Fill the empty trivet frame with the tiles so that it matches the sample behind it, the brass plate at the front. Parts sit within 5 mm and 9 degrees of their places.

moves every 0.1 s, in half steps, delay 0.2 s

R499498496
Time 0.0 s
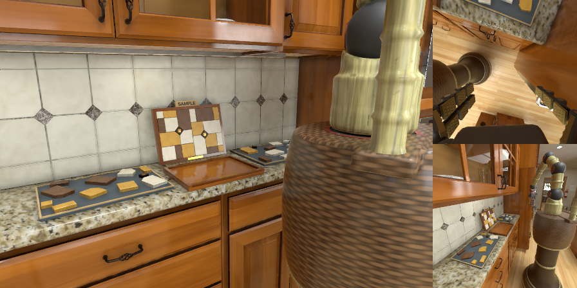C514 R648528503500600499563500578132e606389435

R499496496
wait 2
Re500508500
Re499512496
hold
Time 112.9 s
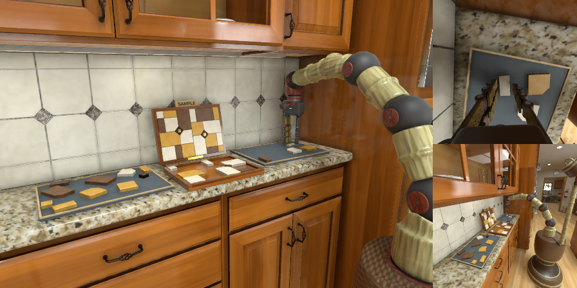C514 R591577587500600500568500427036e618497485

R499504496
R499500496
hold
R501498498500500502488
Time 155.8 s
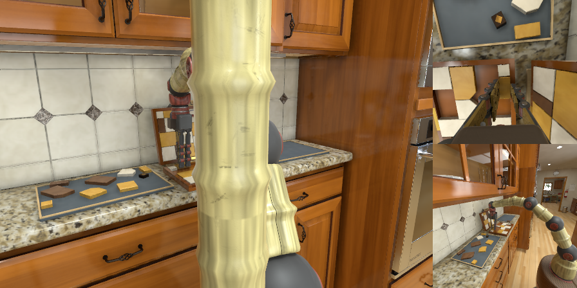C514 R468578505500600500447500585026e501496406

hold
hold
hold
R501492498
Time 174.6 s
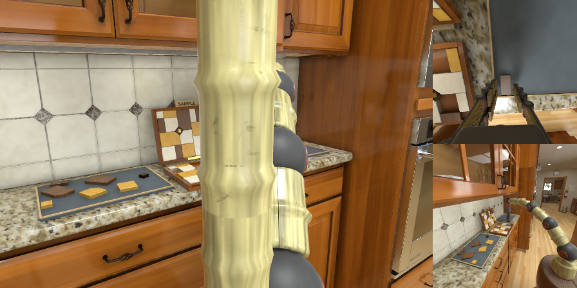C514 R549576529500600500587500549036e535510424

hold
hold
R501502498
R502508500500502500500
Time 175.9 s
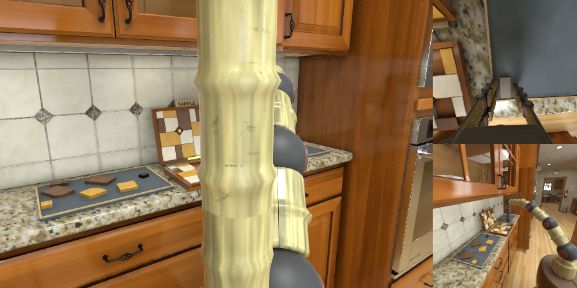C514 R549580529500600500588500548036e535511424

hold
hold
hold
hold
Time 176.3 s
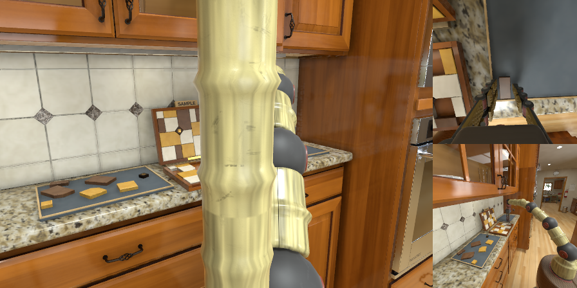C514 R549580529500600500588500548035e535511425

hold
hold
R499486496500500500495
R499474494
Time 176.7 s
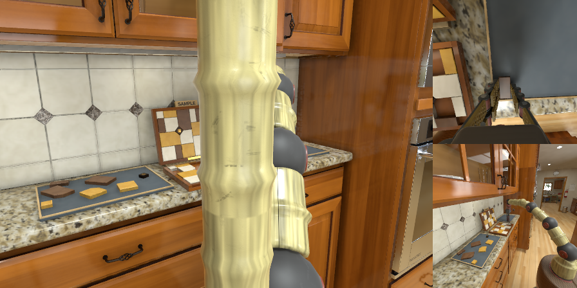C514 R549580529500600500588500548026e535511424

R493460489
R486456483
R473460471
R459470458500498500500
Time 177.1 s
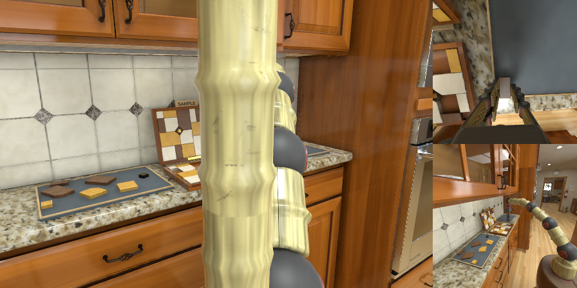C514 R548575528500600500588500548026e535510424

R443476441
R430480430
R423484423500498502500
R420490422
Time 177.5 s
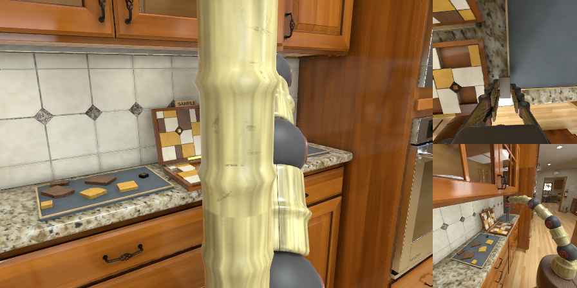C514 R539570519500600500587500549026e531501416

R422492422
R420494422498498500500
R420494422
R420498422498498500500
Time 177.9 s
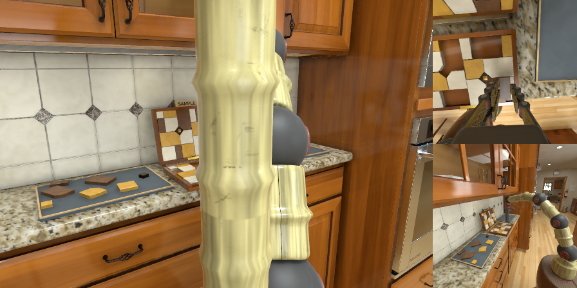C514 R523569504500600501587499550026e524488401

R420500422
R422502422499498502500
R428504426
R434508435498498500500
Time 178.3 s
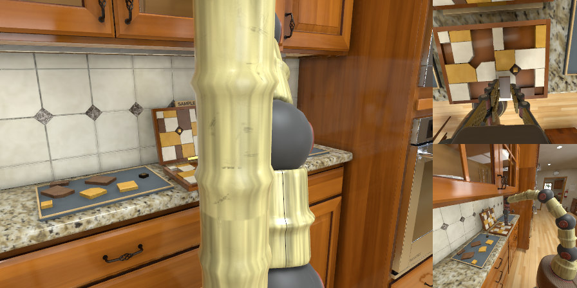C514 R506569489501600501586499551026e518481387

R445512447500498500500
R458514459
R475512471
R486506483
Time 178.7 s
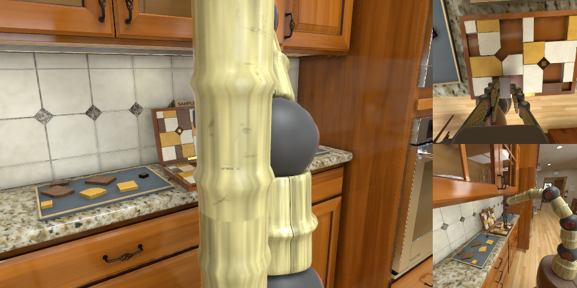C514 R493572477501600501585499552026e515477377

R494502491
hold
hold
hold
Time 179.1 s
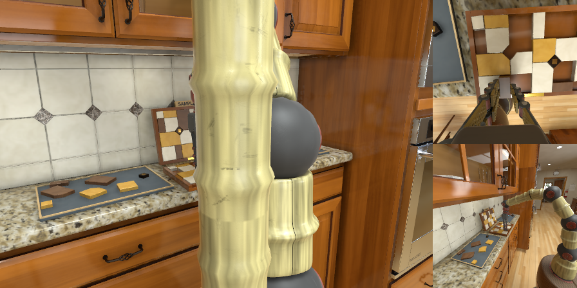C514 R491574474500600500585500552026e514477375

R502498500500498500500
R502502501
R502506500500498500500
R501506498
R501508496
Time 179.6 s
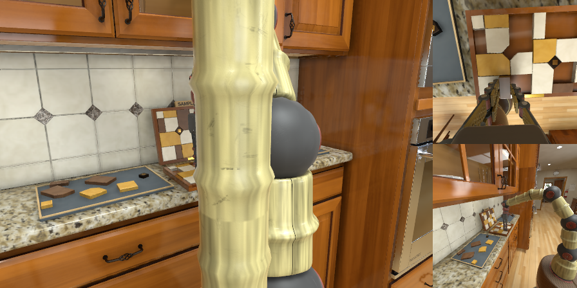C514 R491574474500600500585500553026e514477375

R499508496
R500506498
R500502498
hold
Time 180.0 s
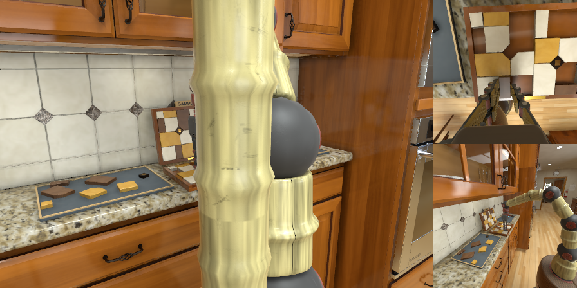C514 R491577474500600500585500553026e514477376

hold
hold
R500496498500500500510
R500496498500500500507
hold
